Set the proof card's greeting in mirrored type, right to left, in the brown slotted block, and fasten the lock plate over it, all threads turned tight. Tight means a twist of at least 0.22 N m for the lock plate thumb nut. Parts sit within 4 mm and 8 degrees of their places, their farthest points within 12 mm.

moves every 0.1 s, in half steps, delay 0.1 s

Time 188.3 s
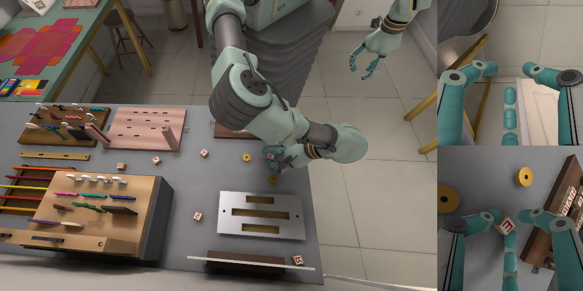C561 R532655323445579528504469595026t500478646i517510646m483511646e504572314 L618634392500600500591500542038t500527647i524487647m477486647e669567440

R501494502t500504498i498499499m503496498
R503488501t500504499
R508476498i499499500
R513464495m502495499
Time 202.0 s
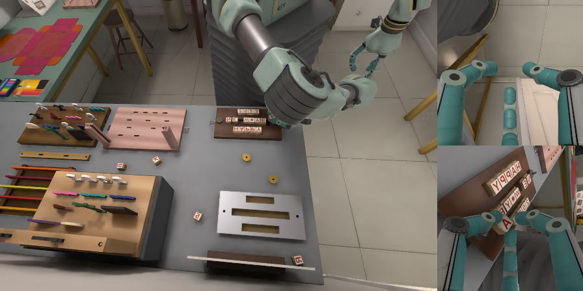C561 R537644357418555515480447582022t500479646i514508645m483510646e531578320 L618634392500600500591500542038t500527647i524487647m477486647e669567440

Rt500501500i502501501m500499500
hold
R495498499m500499500
hold
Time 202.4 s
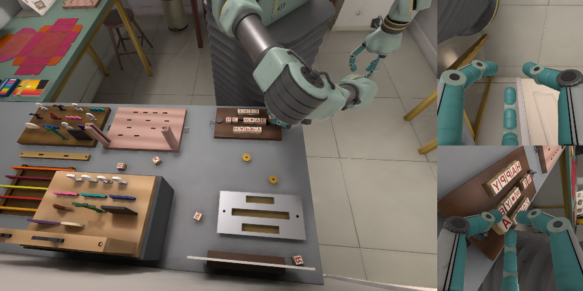C561 R537644357418555515480447582024t500479647i516509646m483510647e530578319 L618634392500600500591500542038t500527647i524487647m477486647e669567440

hold
hold
R499500505485498506500i501501500
R499504510473498514500
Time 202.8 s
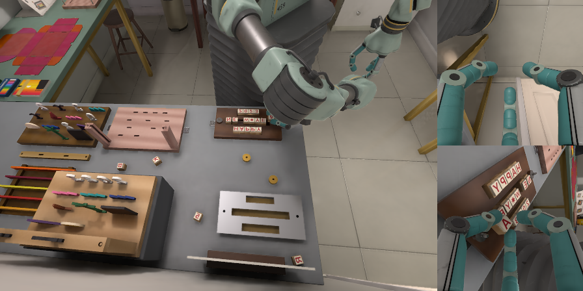C561 R537644357418555515480447582024t500479647i516509646m482510647e530578319 L618634392500600500591500542038t500527647i524487647m477486647e669567440

R501508509475498512500t500500499
R500512504
R499514503
R497516502t500503500i498498500m503498499
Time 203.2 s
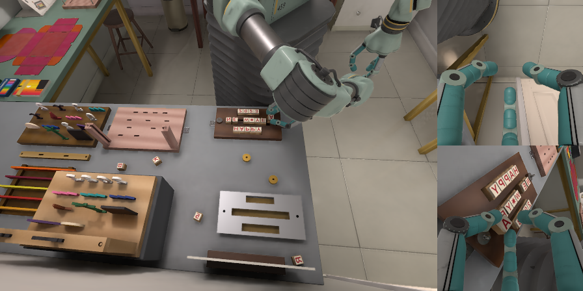C561 R537646358414551508482457589025t500479646i517510646m482510647e536579322 L618634392500600500591500542038t500527647i524487647m477486647e669567440

R491512501t500504499i496498498m504498498
R485506502i497498499
R483500503m504497498
R483498503t500502499m502497499
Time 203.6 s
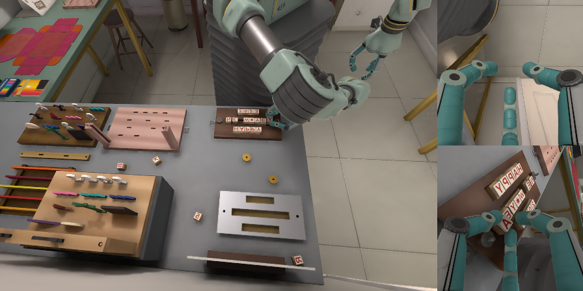C561 R535648358414551508482457589021t500480646i514508645m484511646e535582322 L618634392500600500591500542038t500527647i524487647m477486647e669567440

R488500503t500501500i501500501m501497500
Ri502501501m500497500
R498502501m500498500
R499504498t500501500
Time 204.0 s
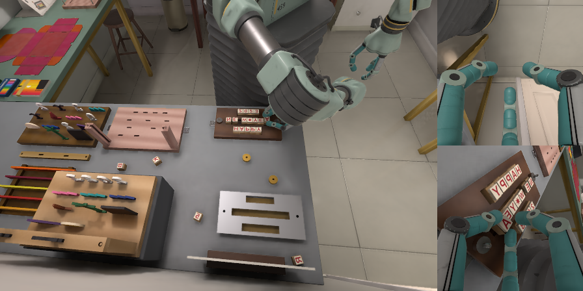C561 R534649358414551508482457589023t500480646i515509646m483510647e534582321 L618634392500600500591500542038t500527647i524487647m477486647e669567440

hold
R496502498i501501500
R497502502491500501500
R496502505482500501500
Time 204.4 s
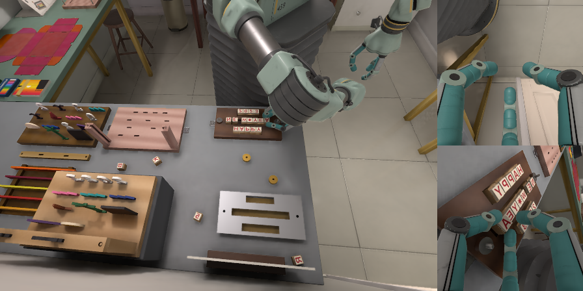C561 R534650357414551507482457589024t500479647i516509646m483510647e534582321 L618634392500600500591500542038t500527647i524487647m477486647e669567440

R494504510475498501500
R493504511475498501500m500499500
R487502510482500501500
R484500505
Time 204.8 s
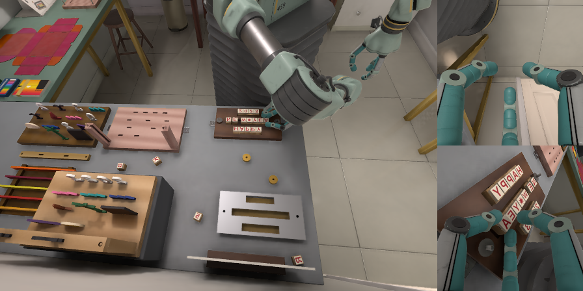C561 R533651358414551500482469593024t500479647i517510646m483510647e536584322 L618634392500600500591500542038t500527647i524487647m477486647e669567440

R483500503
R488502503m501499499
hold
hold
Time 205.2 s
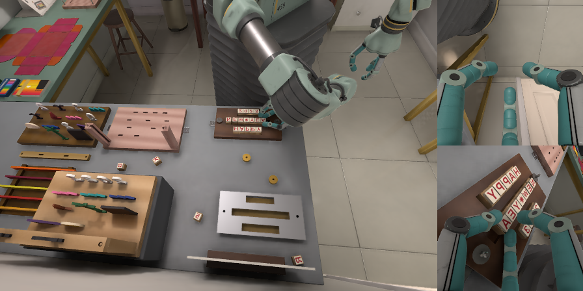C561 R531651359414551499483472595024t500479647i517510646m483510647e535585322 L618634392500600500591500542038t500527647i524487647m477486647e669567440

hold
Rt500500499
Rt500501500m499500500
R497498502t500498500i501501500m498501500
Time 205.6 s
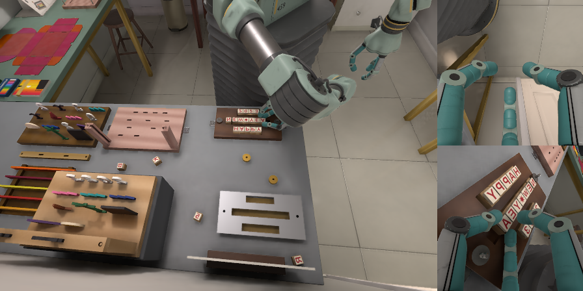C561 R531651359414551499482472594024t500479646i517510646m483510646e535585322 L618634392500600500591500542038t500527647i524487647m477486647e669567440

Rt500497500i503502500m497502500
Rt500495500i504502500m496502500
R498498501t500495500i505503500m494503500
Rm492503501
